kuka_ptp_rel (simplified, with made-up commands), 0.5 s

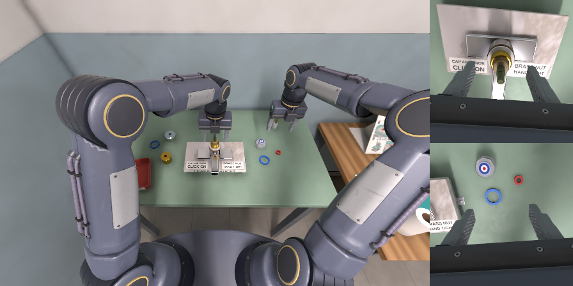R joints 12 31 19 82 -31 73 15, 521 -256 182, 0 0 -100, 0 -100 0, 76. L joints -37 42 -10 82 -12 66 34, 482 -2 167, 0 0 -100, -2 -100 0, 72. Torso joints 506. Base. Head 0 52. Camera 48 -1 693, 61 0 -79, 0 -100 0

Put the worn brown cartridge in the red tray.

R: PTP_REL {A1 -0.02, A2 0.03, A3 0.02, A4 -0.06, A5 0.05, A6 0.08, A7 -0.01}
R: GRIP(72.3)
L: PTP_REL {A1 -0.03, A2 0.15, A3 0.03, A4 -0.27, A5 -0.01, A6 0.31, A7 -0.08}
L: GRIP(28.0)
